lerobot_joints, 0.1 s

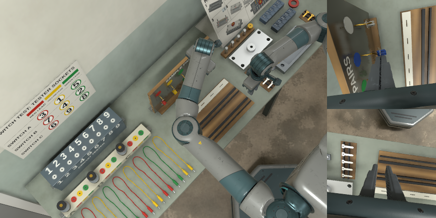R joints 73 41 -75 126 -99 100 83, 484 -169 146, 0 0 -100, 0 100 0, 20. L joints 85 2 -83 66 76 -91 -27, 718 -60 171, 13 1 -99, -99 0 -13, 1. Torso joints 748. Base. Camera 185 508 1813, 30 -19 -94, -71 -70 -8
{"right_j1.pos": 73.4, "right_j2.pos": 40.6, "right_j3.pos": -75.5, "right_j4.pos": 125.8, "right_j5.pos": -98.7, "right_j6.pos": 100.1, "right_j7.pos": 83.0, "right_grip.pos": 16, "left_j1.pos": 85.2, "left_j2.pos": 2.3, "left_j3.pos": -83.2, "left_j4.pos": 66.1, "left_j5.pos": 75.8, "left_j6.pos": -90.8, "left_j7.pos": -26.9, "left_grip.pos": 1, "t1.pos": 747.9, "forward.pos": 0.0, "left.pos": 0.0, "turn_left.pos": 0.0}

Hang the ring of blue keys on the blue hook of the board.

{"right_j1.pos": 73.5, "right_j2.pos": 40.7, "right_j3.pos": -75.5, "right_j4.pos": 125.8, "right_j5.pos": -98.5, "right_j6.pos": 99.9, "right_j7.pos": 82.9, "right_grip.pos": 16, "left_j1.pos": 84.8, "left_j2.pos": 0.9, "left_j3.pos": -83.3, "left_j4.pos": 61.3, "left_j5.pos": 75.2, "left_j6.pos": -89.4, "left_j7.pos": -30.2, "left_grip.pos": 0, "t1.pos": 747.7, "forward.pos": 0.0, "left.pos": 0.0, "turn_left.pos": 0.0}
